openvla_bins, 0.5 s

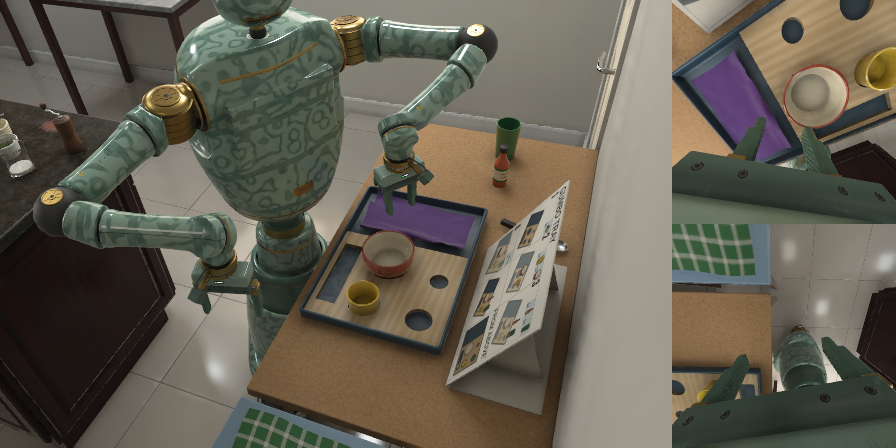R -212 173 1228, 7 74 67, -99 -4 15, 100. L 153 -46 1427, 10 72 69, -89 37 -26, 50. Base. Camera 1111, -8 -73 -68

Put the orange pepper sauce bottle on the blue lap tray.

128 128 128 128 128 128 233 199 70 160 126 118 121 116 128 128 128
